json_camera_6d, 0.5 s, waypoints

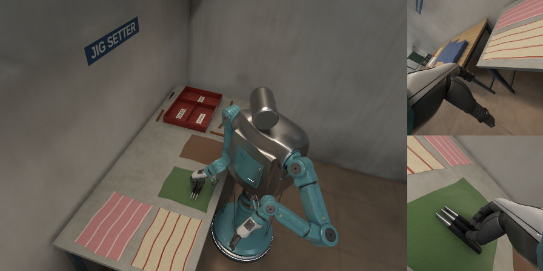R -38 296 1574, -7 75 66, -95 -24 18, 16, tips 15 31 124, 21 62 125, 4 62 125. L 170 468 1198, -6 75 66, 79 -37 49, 96, tips 15 12 123, 21 -106 124, 4 -106 125. Base. Camera 1292, 6 -75 -66
{"right": {"position": [-0.038, 0.296, 1.574], "rotation": [-0.294, 0.619, -0.729, -0.953, -0.244, 0.177], "gripper": 0.016, "thumb": [0.015, 0.031, 0.124], "index": [0.021, 0.062, 0.125], "middle": [0.004, 0.062, 0.125]}, "left": {"position": [0.170, 0.468, 1.198], "rotation": [-0.607, -0.553, 0.571, 0.792, -0.365, 0.489], "gripper": 0.096, "thumb": [0.015, 0.012, 0.123], "index": [0.021, -0.106, 0.124], "middle": [0.004, -0.106, 0.125]}, "base": [0.000, 0.000, 0.000]}

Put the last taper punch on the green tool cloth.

{"right": {"position": [-0.047, 0.277, 1.564], "rotation": [-0.226, 0.634, -0.740, -0.972, -0.200, 0.126], "gripper": 0.019, "thumb": [0.015, 0.030, 0.124], "index": [0.021, 0.063, 0.125], "middle": [0.004, 0.064, 0.125]}, "left": {"position": [0.170, 0.468, 1.198], "rotation": [-0.601, -0.556, 0.574, 0.797, -0.360, 0.485], "gripper": 0.096, "thumb": [0.015, 0.012, 0.123], "index": [0.021, -0.106, 0.124], "middle": [0.004, -0.106, 0.125]}, "base": [0.000, 0.001, 0.000]}
